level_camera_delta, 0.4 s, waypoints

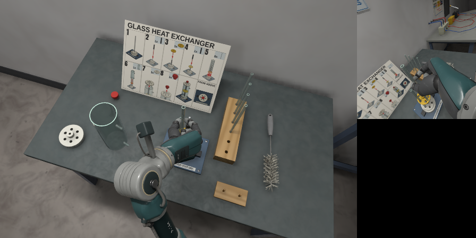R 37 566 281, -4 55 83, 100 -1 5, 0, tips 16 36 124, 17 56 125, 7 45 63, -10 43 56, -22 42 51. Base. Camera 918, 4 89 46, 100 -4 0

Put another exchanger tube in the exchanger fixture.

R502515518499499500500t502511497i502490496m500499501r500500500l500500500 B500499500
